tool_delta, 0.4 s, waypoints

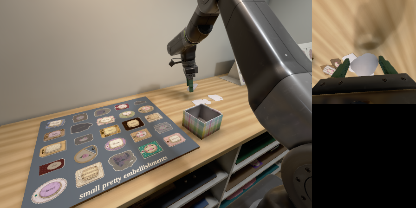R 187 331 782, 16 99 0, 4 0 100, 80. Base. Camera 403, -1 49 87, 100 1 0

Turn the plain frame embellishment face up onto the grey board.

R596489488489447472498 B500500500
